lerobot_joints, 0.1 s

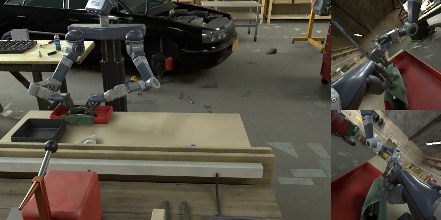R joints 42 44 -44 69 95 -95 -78, 498 -145 910, 0 47 -88, 1 88 47, 0, tips 16 43 124, 23 53 124, 6 47 125, -10 43 56, -22 42 51. L joints 29 48 -61 74 100 -69 -68, 500 -19 908, 0 -47 -88, 0 88 -47, 0, tips 13 -44 123, 23 -55 125, 2 -53 125, -10 -43 56, -22 -42 51. Torso joints 560. Base. Camera 2276 541 1744, -90 -5 -43, -5 100 -1
{"right_j1.pos": 41.5, "right_j2.pos": 44.4, "right_j3.pos": -43.6, "right_j4.pos": 69.4, "right_j5.pos": 95.5, "right_j6.pos": -95.1, "right_j7.pos": -78.2, "right_grip.pos": 0, "right_thumb_x.pos": 16.5, "right_thumb_y.pos": 42.6, "right_thumb_z.pos": 124.2, "right_index_x.pos": 23.4, "right_index_y.pos": 52.8, "right_index_z.pos": 124.2, "right_middle_x.pos": 5.6, "right_middle_y.pos": 47.3, "right_middle_z.pos": 125.0, "right_ring_x.pos": -9.9, "right_ring_y.pos": 43.2, "right_ring_z.pos": 56.0, "right_little_x.pos": -21.8, "right_little_y.pos": 41.7, "right_little_z.pos": 50.6, "left_j1.pos": 29.5, "left_j2.pos": 48.5, "left_j3.pos": -61.0, "left_j4.pos": 73.7, "left_j5.pos": 100.3, "left_j6.pos": -68.6, "left_j7.pos": -68.0, "left_grip.pos": 0, "left_thumb_x.pos": 13.4, "left_thumb_y.pos": -44.0, "left_thumb_z.pos": 123.3, "left_index_x.pos": 23.1, "left_index_y.pos": -54.6, "left_index_z.pos": 124.6, "left_middle_x.pos": 1.6, "left_middle_y.pos": -53.0, "left_middle_z.pos": 124.8, "left_ring_x.pos": -9.7, "left_ring_y.pos": -43.1, "left_ring_z.pos": 55.7, "left_little_x.pos": -21.9, "left_little_y.pos": -41.6, "left_little_z.pos": 50.9, "t1.pos": 559.9, "forward.pos": 0.0, "left.pos": 0.0, "turn_left.pos": 0.0}

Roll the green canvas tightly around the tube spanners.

{"right_j1.pos": 40.9, "right_j2.pos": 44.9, "right_j3.pos": -43.3, "right_j4.pos": 67.8, "right_j5.pos": 95.9, "right_j6.pos": -95.0, "right_j7.pos": -79.2, "right_grip.pos": 0, "right_thumb_x.pos": 18.8, "right_thumb_y.pos": 69.4, "right_thumb_z.pos": 110.6, "right_index_x.pos": 21.0, "right_index_y.pos": 43.0, "right_index_z.pos": 119.5, "right_middle_x.pos": 4.7, "right_middle_y.pos": 33.9, "right_middle_z.pos": 116.7, "right_ring_x.pos": -10.0, "right_ring_y.pos": 43.5, "right_ring_z.pos": 55.9, "right_little_x.pos": -21.4, "right_little_y.pos": 41.5, "right_little_z.pos": 50.8, "left_j1.pos": 29.1, "left_j2.pos": 48.4, "left_j3.pos": -60.6, "left_j4.pos": 72.8, "left_j5.pos": 100.6, "left_j6.pos": -68.6, "left_j7.pos": -69.2, "left_grip.pos": 0, "left_thumb_x.pos": 18.5, "left_thumb_y.pos": -68.1, "left_thumb_z.pos": 111.3, "left_index_x.pos": 21.0, "left_index_y.pos": -44.2, "left_index_z.pos": 120.3, "left_middle_x.pos": 4.7, "left_middle_y.pos": -40.1, "left_middle_z.pos": 117.6, "left_ring_x.pos": -10.2, "left_ring_y.pos": -42.6, "left_ring_z.pos": 55.8, "left_little_x.pos": -21.5, "left_little_y.pos": -41.7, "left_little_z.pos": 50.9, "t1.pos": 560.0, "forward.pos": 0.0, "left.pos": 0.0, "turn_left.pos": 0.0}
